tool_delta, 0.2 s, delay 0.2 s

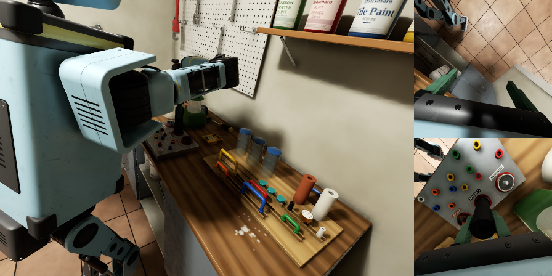R -95 396 907, 0 100 1, -3 -1 100, 41. L -689 337 915, 1 100 0, -91 1 42, 110. Base. Camera 538, 6 50 86, 99 -12 0

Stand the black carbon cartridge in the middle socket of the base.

R500500510500500500486 L500500500 B500500500
